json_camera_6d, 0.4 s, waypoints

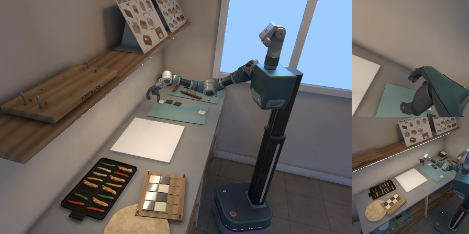R -165 -129 1844, -4 85 53, -86 -29 41, 62, tips 15 8 124, 23 85 125, 7 85 125, -10 40 66, -21 39 60. Base. Camera 1009, 3 -84 -53
{"arm": {"position": [-0.165, -0.129, 1.844], "rotation": [-0.502, 0.439, -0.745, -0.864, -0.294, 0.409], "gripper": 0.062, "thumb": [0.015, 0.008, 0.124], "index": [0.023, 0.085, 0.125], "middle": [0.007, 0.085, 0.125], "ring": [-0.010, 0.040, 0.066], "little": [-0.021, 0.039, 0.060]}, "base": [0.000, 0.000, 0.000]}

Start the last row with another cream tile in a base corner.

{"arm": {"position": [-0.166, -0.128, 1.843], "rotation": [-0.502, 0.440, -0.744, -0.864, -0.294, 0.409], "gripper": 0.062, "thumb": [0.015, 0.008, 0.124], "index": [0.023, 0.086, 0.125], "middle": [0.007, 0.086, 0.125], "ring": [-0.010, 0.040, 0.066], "little": [-0.022, 0.040, 0.059]}, "base": [-0.003, -0.010, -0.032]}
